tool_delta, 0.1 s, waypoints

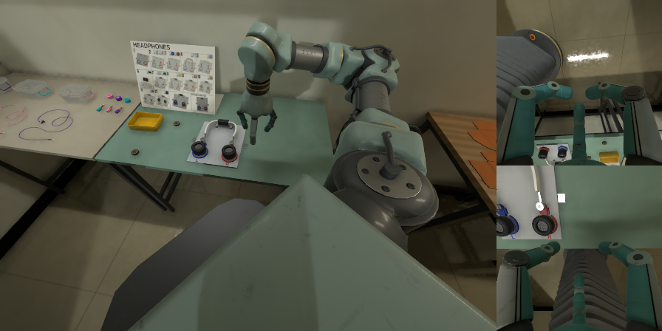R 24 391 406, 0 100 0, 77 1 -63, 67, tips 0 -41 146, 36 21 146, -36 21 147. L -468 382 -97, 0 100 0, -96 0 -28, 22, tips 0 19 133, 17 -10 132, -17 -9 133. Base. Head -41 55. Camera 581, 0 82 57, 100 0 0

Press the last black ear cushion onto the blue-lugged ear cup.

R528558490499500500501t500500500i500500500m500500500 L500500500500500500501t500499500i500500500m500500500 B500500500 E501500
